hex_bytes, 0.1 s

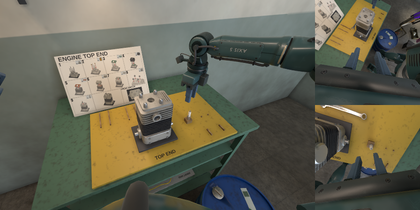R 137 343 443, -1 100 1, 63 0 77, 31. L -240 105 165, 53 74 40, 60 1 -80, 40. Base. Head -7 41. Camera 512, 0 66 75, 100 0 0

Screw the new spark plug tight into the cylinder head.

7E281D8997FC7F76B7B72800800800800800800A3B800800800800800
